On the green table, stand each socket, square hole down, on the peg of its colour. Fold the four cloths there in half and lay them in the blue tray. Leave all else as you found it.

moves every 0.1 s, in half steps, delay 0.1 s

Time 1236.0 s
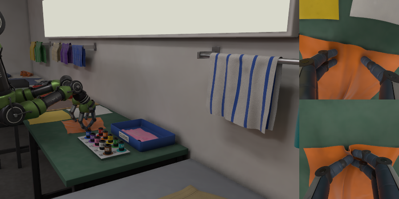C512 R415617613500600500415500447000t500500643i512515645m488510646e350577536 L394617656500600500585500552049t500533646i512467646m488467647e298576622

L505506503t500494500i500505500m500501500
L505504503t500494500i500505500
L505504505t500494500i500505500m500501500
L505504505t500494500i500505500m500501500
L505506505t500494500i500505500
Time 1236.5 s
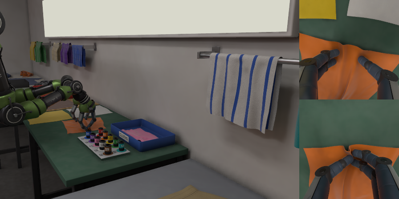C512 R415617613500600500415500447000t500500643i512515645m488510646e350577536 L395617657500600500585500553042t500528646i512472647m488465647e299576622

L505506503t500493500i500506500
L505504503t500493499i500502499
L505504503t500493499i500502499
L505504505500500500500t500493499i500502499
L503504503i500501500
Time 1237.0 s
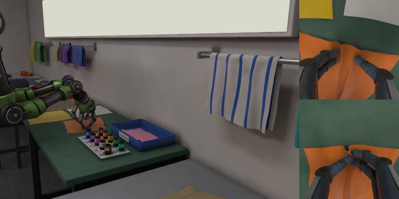C512 R415617613500600500415500447000t500500643i512515645m488510646e350577536 L396617658500600500585500553034t500519646i512470647m488465647e300576623

Lt500495500i500501500m500501500
L500504500t500495500i500501500
Lt500495500m500501500
Lt500495500i500501500
Lt500495500
Lt500494500i500501500
L498506499t500491495i500508498m500508498
